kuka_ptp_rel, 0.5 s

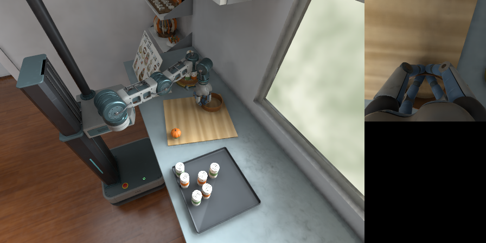R joints 83 -99 85 5 70 90 -89, 583 -94 863, 0 0 -100, 82 57 0, 8, tips 0 -12 158, 14 0 158, 0 15 158, -14 0 158. Torso joints 591. Base. Camera 177 -813 1683, 22 59 -78, 93 -37 -2

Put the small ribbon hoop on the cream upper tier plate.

PTP_REL {A1 0.20, A2 -0.17, A3 -5.51, A4 5.49, A5 -0.23, A6 0.00, A7 0.21}
GRIP(0.0)
SET_thumb({thumb_x 0.0, thumb_y 29.3, thumb_z -22.0})
SET_index({index_x -39.6, index_y 0.0, index_z -34.7})
SET_middle({middle_x 0.0, middle_y -41.1, middle_z -33.3})
SET_ring({ring_x 39.4, ring_y 0.0, ring_z -34.2})
